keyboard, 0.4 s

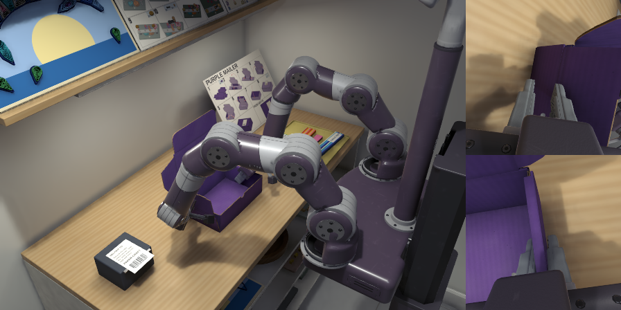R 3 935 1225, -43 84 34, 57 -4 82, 14. L -168 884 990, 4 66 75, 41 -69 59, 24. Base. Camera 962, -2 56 83, 100 3 0

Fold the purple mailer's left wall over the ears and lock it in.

R> x9 L> d17 r9 w31 k5 e3 z30
